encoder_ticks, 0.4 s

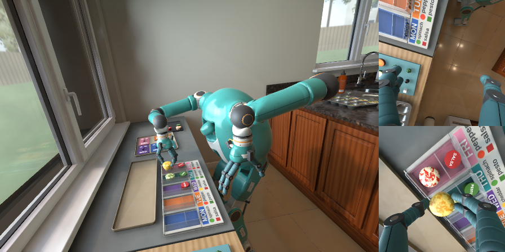R joints 100 28 -64 98 83 -97 -47, 426 50 90, -2 3 -100, -72 70 4, 43, tips 0 -32 146, 12 27 146, -12 30 147. L joints 90 143 -73 130 -66 78 -168, 252 482 192, -1 2 -100, -100 -5 1, 126, tips 0 83 141, 12 -82 142, -12 -82 142. Torso joints 410. Base. Camera 575 926 604, -30 -89 -34, -93 35 -9
3191,2372,1323,3165,2988,939,1518,43,0,-32,146,12,27,146,-12,30,147,3074,3675,1217,3531,1295,2940,141,126,0,83,141,12,-82,142,-12,-82,142,410,0,0,2048

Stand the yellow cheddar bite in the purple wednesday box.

3191,2372,1323,3165,2988,939,1518,28,0,-29,145,12,26,146,-12,26,146,3074,3675,1218,3531,1295,2941,142,126,0,83,141,12,-83,141,-12,-83,142,410,11,62,2050
